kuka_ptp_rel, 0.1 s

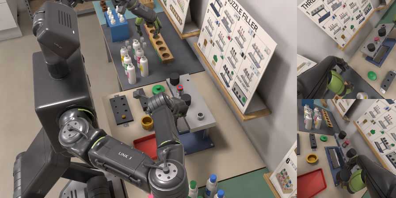R joints 107 53 -106 136 -112 55 -130, 369 -99 205, -1 -1 -100, 75 66 -1, 33, tips 15 22 124, 24 71 125, 6 70 125, -10 42 56, -22 42 51. L joints 144 82 -120 125 95 -71 24, 393 302 316, -1 0 -100, -94 35 1, 46, tips 16 -16 124, 24 -77 126, 6 -77 125, -10 -40 66, -21 -39 60. Torso joints 389. Base. Camera 126 -814 1151, 15 66 -74, 96 -27 -5

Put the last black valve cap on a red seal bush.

R: PTP_REL {A1 1.72, A2 -4.17, A3 1.55, A4 -3.41, A5 3.73, A6 0.50, A7 -0.63}
R: GRIP(17.9)
L: PTP_REL {A1 0.04, A2 -0.05, A3 0.04, A4 -0.05, A5 0.07, A6 -0.05, A7 0.00}
L: GRIP(46.1)
